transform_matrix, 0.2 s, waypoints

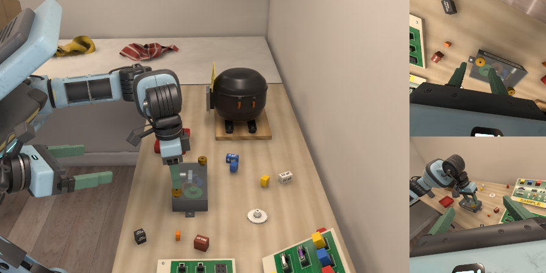R 444 -110 280, 66 69 -29, 73 -69 3, 110. L 558 91 106, 10 -4 -99, -27 96 -7, 50. Base. Camera 761 -724 742, -13 84 -53, 99 15 -1
right matrix: 0.182 0.726 0.663 0.444 0.229 -0.687 0.690 -0.110 0.956 0.027 -0.291 0.280; gripper: 0.110
left matrix: -0.957 -0.273 0.100 0.558 -0.279 0.959 -0.043 0.091 -0.084 -0.069 -0.994 0.106; gripper: 0.050
base: 0.000 0.000 0.000

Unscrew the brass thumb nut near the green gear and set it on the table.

right matrix: 0.181 0.726 0.663 0.444 0.229 -0.687 0.690 -0.110 0.956 0.027 -0.291 0.280
left matrix: -0.998 0.052 0.031 0.558 0.051 0.999 -0.018 0.094 -0.032 -0.016 -0.999 0.090; gripper: 0.039
